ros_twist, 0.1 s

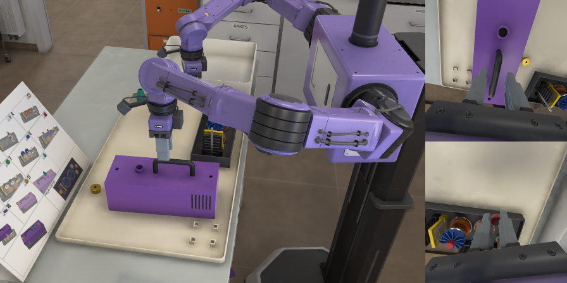R 462 -237 992, 1 0 -100, 14 -99 0, 16. L 527 116 1042, -1 0 -100, -13 -99 0, 33. Base. Camera 459 975 1742, -5 -79 -62, -100 4 2

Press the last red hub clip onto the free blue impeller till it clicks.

right_twist: {linear: {x: -0.177, y: 0.083, z: -0.003}, angular: {x: 0.00, y: 0.00, z: 0.00}}
right_gripper: {position: 0.000}
left_twist: {linear: {x: 0.000, y: 0.000, z: 0.000}, angular: {x: 0.00, y: 0.00, z: 0.00}}
left_gripper: {position: 0.033}
cmd_vel: {linear: {x: 0.000, y: 0.000}, angular: {z: 0.00}}
